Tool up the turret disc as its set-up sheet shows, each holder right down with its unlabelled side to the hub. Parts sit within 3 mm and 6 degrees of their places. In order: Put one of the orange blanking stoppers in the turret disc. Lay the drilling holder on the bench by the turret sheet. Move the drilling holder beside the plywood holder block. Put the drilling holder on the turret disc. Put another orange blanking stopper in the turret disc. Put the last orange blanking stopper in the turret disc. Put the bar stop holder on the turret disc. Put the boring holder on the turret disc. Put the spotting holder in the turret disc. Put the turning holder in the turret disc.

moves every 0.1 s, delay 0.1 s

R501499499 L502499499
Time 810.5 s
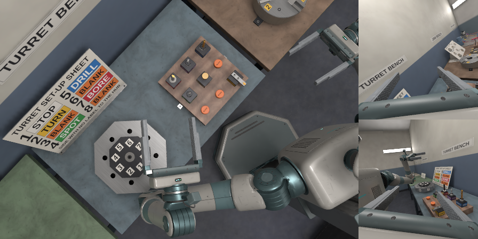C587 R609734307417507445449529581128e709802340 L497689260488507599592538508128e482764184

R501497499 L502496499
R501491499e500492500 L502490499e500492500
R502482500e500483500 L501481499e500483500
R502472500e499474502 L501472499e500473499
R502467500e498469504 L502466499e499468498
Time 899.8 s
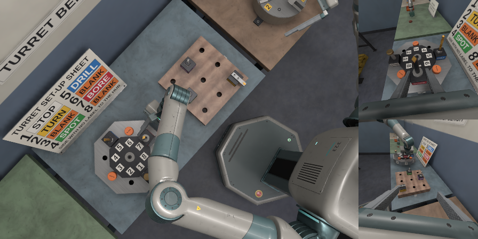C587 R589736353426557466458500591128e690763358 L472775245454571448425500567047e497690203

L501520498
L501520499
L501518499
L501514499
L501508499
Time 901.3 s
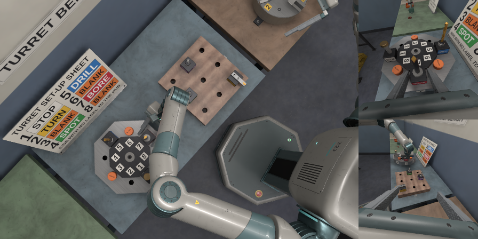C587 R589736353426557466458500591128e690763358 L472785245453571447425500567060e497697205

L521471521
L524466524501500499500e513476523
L527466526e517469526
L532474531503500498500e519474530
L539484538504500496500e521484535
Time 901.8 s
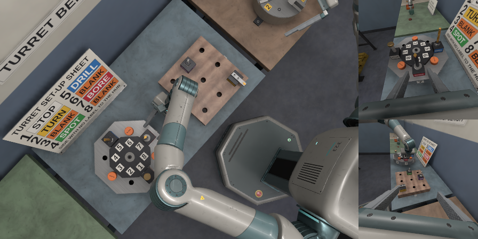C587 R589736353426557466458500591128e690763358 L479775253454572448425500567060e501690212

L546495544505500495500e525487539
L550502549505500494500e528494544
L553507551506500495500
L553510551506500495500
L550514547506500495500
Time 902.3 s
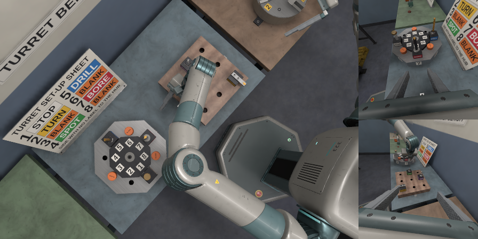C587 R589736353426557466458500591128e690763359 L497772272458577452425501567060e510685227

L544517542505500495500
L534519532504500496500
L524519522503500497500
L514515512
L507511505502500499500
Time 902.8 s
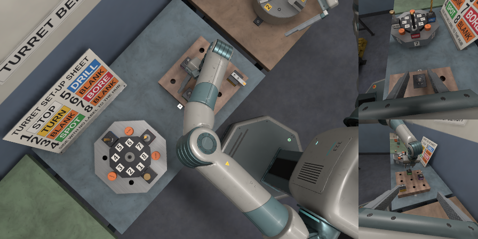C587 R589736353426557466458500591128e690763359 L513779288463582457425501567060e519691240

L503505501
hold
L501500499
hold
hold
hold
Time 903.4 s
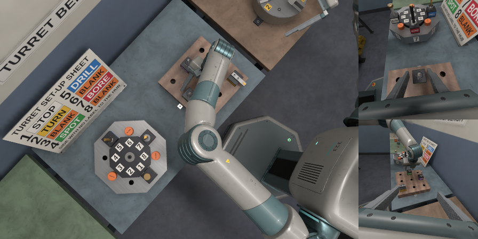C587 R589736353426557466458500591128e690763359 L515782290464583458425501567060e519693241

L500508498
L500515498500501501500
L500518498
L500514499
hold
L501503499
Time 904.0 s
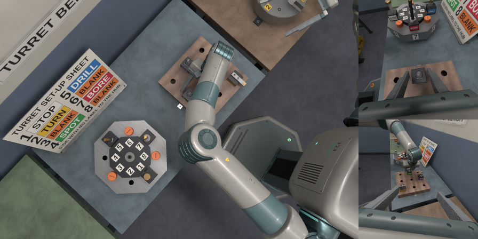C587 R589736353426557466458500591128e690763359 L514787290463583458426500567060e520696242

hold
L501500499500500500460
L500499499500500500460
L500499499500500500460
L500499498500500500490
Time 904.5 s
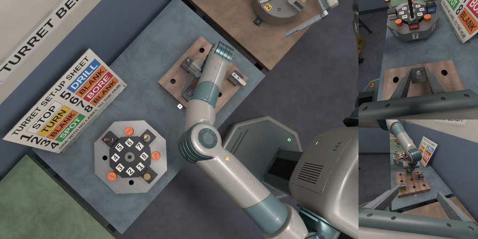C587 R589736353426557466458500591128e690763359 L515788290463583458426500567047e520697242

L500498498500500500490
L500491498500500500490
L500482498
L500469499
L500459498
L497452496500503500500
L490453492500507500500
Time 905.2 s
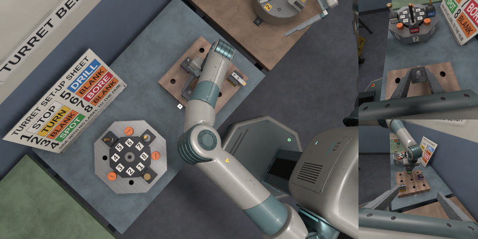C587 R589736353426557466458500591128e690763359 L514781290463583459426500567047e519692241

L479458488500513501500
L470466484500519501500
L462473482500522501500
L457477482499524500500
L454480483499524500500
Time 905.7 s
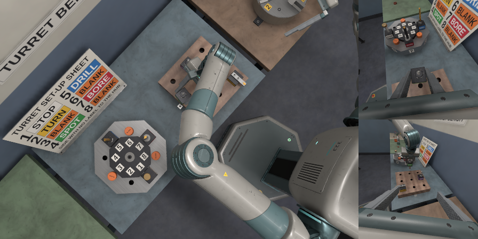C587 R589736353426557465458500591128e690763359 L506766286455583466440500580047e514680231

L452482484499525500500
L450482485500525500500
L450483486500525500500e480488452
L449482486500525500500e482489451
L450482487500525501500e483492451
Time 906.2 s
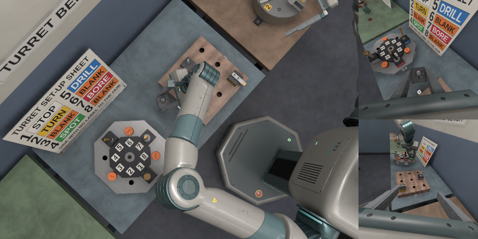C587 R589736353426557465458500591128e690763358 L486760280447583483470500595047e505674212

L451482486500525501500e484495449
L453483485500525501500e485497448
L455482484500525501500e487499447
L457482482500525501500e489499446
L460482481500526501500e490502446
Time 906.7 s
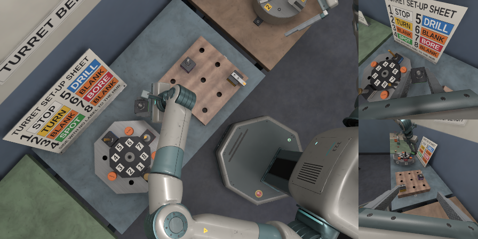C587 R589736353426557466458500591128e690763358 L466754274444583502505500600047e499672191

L463482479500526500500e492503446
L467482477500525500500e494505446
L470482475500525501500e496507447
L474482473500525501500e498508448
L477483471501525501500e500508448
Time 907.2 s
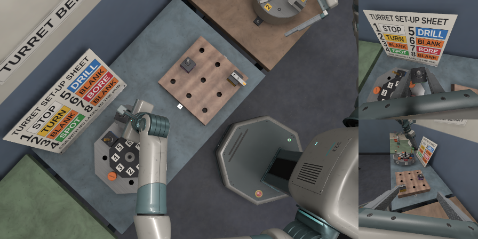C587 R589736353426557466458500591128e690763358 L451748266449583522539500592047e496673169

L480483469501525501500e502509449
L483483468501526500500e503510452
L485482467500526501500e504512455
L486482466500526501500e505513459
L487483465500525501500e505515463
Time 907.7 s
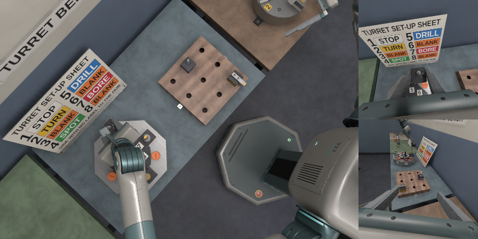C587 R589736352426557466458500591128e690763358 L443743255460583538569500572047e497677148

L488483465500525501500e505516467
L488482465500525501500e504516473
L487483465501526501500e502516480
L485488466501526500500e500515488
L484496467501525500500
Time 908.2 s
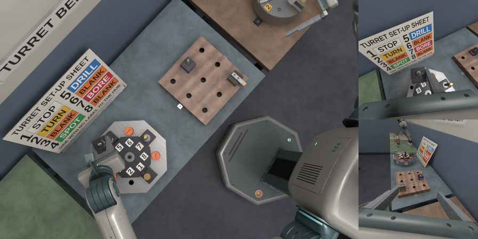C587 R589736352426557466458500591128e690763359 L438737241475583550590500544047e499683135

L483509471500523501500
L484523475500521501500
L486541480500518501500
L488554485500514501500
L492560490501509501500
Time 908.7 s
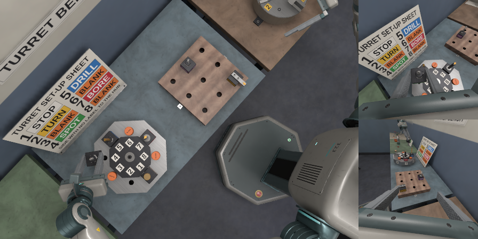C587 R589736352426557466458500591128e690763358 L431743230492583555599500514047e498691134

L495559493500505501500
L499549496
L501536497500501500500
L502522498
L502512499
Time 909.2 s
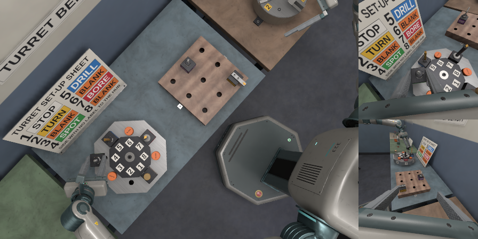C587 R589736352426557466458500591128e690763358 L428765227496583555600500506047e496703135

hold
hold
L501497499
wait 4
L502496500
hold
hold
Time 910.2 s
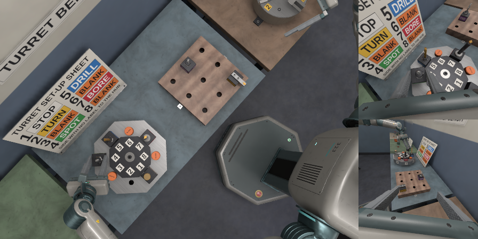C587 R589736352426557466458500591128e690763358 L428769227497583555600500506047e496705135

L502497500501501500500
L502497499
L502497499
hold
L502499499e499499503
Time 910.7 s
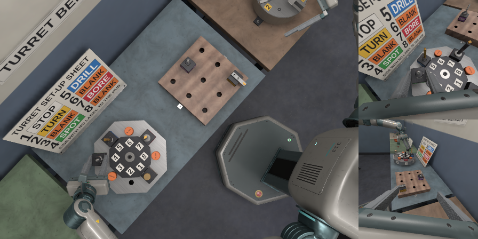C587 R589736352426557466458500591128e690763358 L428769227497583556600500505047e496705135

L502503499e499500503
Re498499501 L502508500e499503504
L502512500e499505504
L502517499
L501522499
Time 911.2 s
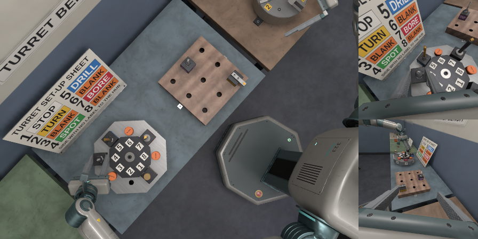C587 R589736352426557466458500591128e690763359 L428773228497583556600500505047e496705135

L502523499
L502520499
L502514499
hold
hold
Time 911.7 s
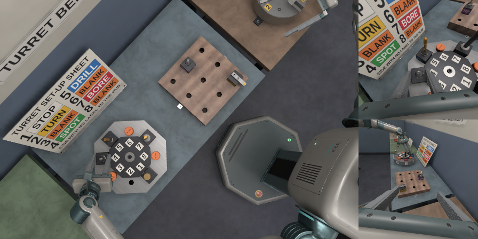C587 R589736352426557466458500591128e690763359 L428782227497583556600500505047e495709136

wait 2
L502500500500500500513
L502499500
L502498500
L502497500
L502492500
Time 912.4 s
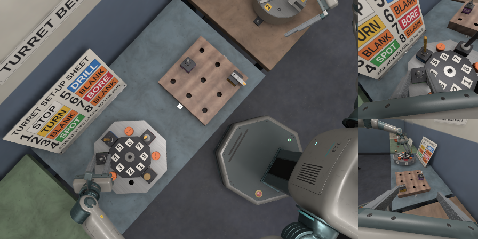C587 R589736352426557466458500591128e690763359 L429782228497583556600500505060e495710136

L501484499
L502471499
L505459501500499500500
L514449507500498500500
L525446514500496500500
